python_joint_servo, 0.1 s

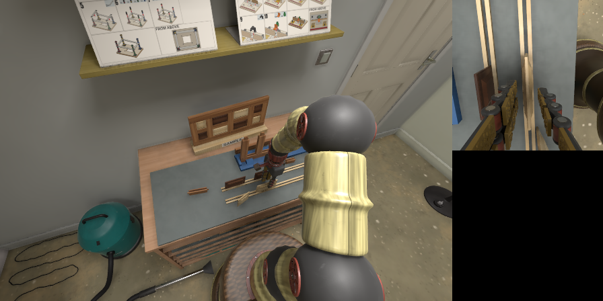R joints 28 -7 59 98 -1 30 65, 400 -199 104, 0 -1 -100, -100 4 0, 29. Torso joints 260. Camera 45 162 945, 57 -22 -79, -36 -93 0
arm.servo_j([0.490, -0.126, 1.029, 1.713, -0.017, 0.521, 1.140])
arm.gripper.move(0.029)
torso.move(0.260)

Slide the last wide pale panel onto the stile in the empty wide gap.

arm.servo_j([0.490, -0.092, 1.055, 1.697, -0.018, 0.474, 1.142])
